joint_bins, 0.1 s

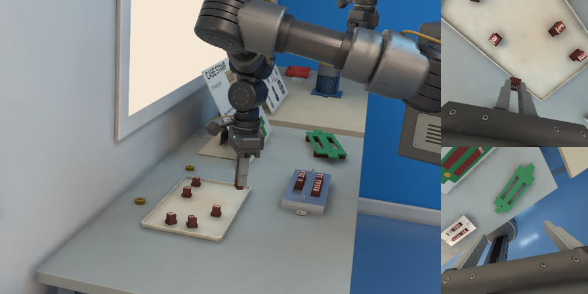R joints -35 140 50 110 -76 37 150, 465 -341 333, 0 0 -100, 0 -100 0, 110. L joints 105 30 -122 114 -62 2 43, 471 227 70, 0 0 -100, 78 -62 0, 15. Torso joints 766. Camera -222 1287 561, 55 -77 -31, -80 -60 7

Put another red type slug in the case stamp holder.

128 128 128 128 128 128 128 255 130 122 129 133 130 127 100 23 128
